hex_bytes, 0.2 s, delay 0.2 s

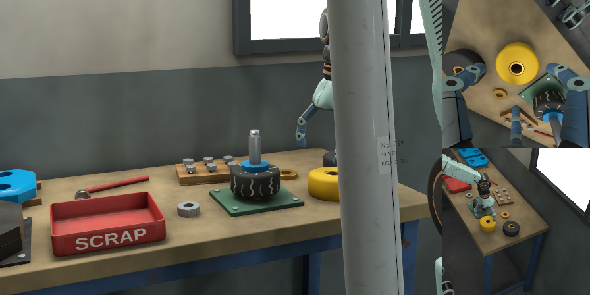R 226 271 1019, -3 99 12, -86 4 -50, 112, tips 0 -64 147, 55 32 147, -56 32 147. Base. Camera 377, -1 25 97, 100 2 0

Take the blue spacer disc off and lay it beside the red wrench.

7209586E781B70680E4D68008147FF7D37ED7FD8397D9803800800800
